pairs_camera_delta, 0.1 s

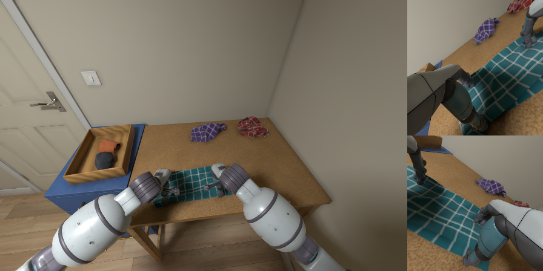R 69 241 768, 0 74 67, -16 -66 73, 92, tips 21 0 154, 30 111 155, 6 115 154. L -179 262 744, -1 74 67, 6 67 -74, 100, tips 21 1 155, 30 -115 156, 6 -124 155. Base. Head -6 41. Camera 1507, 0 -75 -66

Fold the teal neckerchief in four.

R: position x=+0 y=+2 z=+2 rotation rx=-0.2 ry=+0.0 rz=+0.0 grip=-16 thumb thumb_x=+0 thumb_y=+3 thumb_z=+0 index index_x=+0 index_y=-1 index_z=+0 middle middle_x=+0 middle_y=-3 middle_z=+0 | L: position x=-1 y=+2 z=+3 grip=-11 thumb thumb_x=+1 thumb_y=-7 thumb_z=+1 index index_x=+0 index_y=+1 index_z=+0 middle middle_x=+0 middle_y=+3 middle_z=+0 | base forward=+0 left=+0 turn_left=+0.0
